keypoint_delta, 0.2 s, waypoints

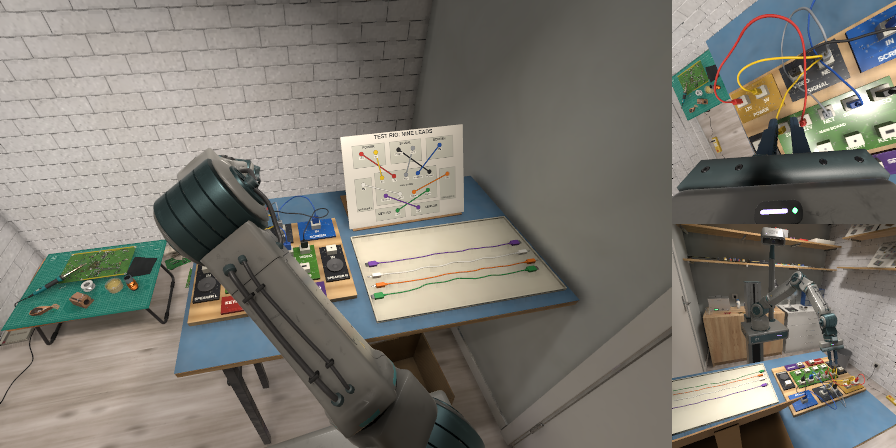R -256 603 644, -19 94 29, 96 23 -13, 17. Base. Head -16 43. Camera 1550, 0 68 73, 100 0 0

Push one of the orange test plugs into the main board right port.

R550495501488500483486504474 B500500500
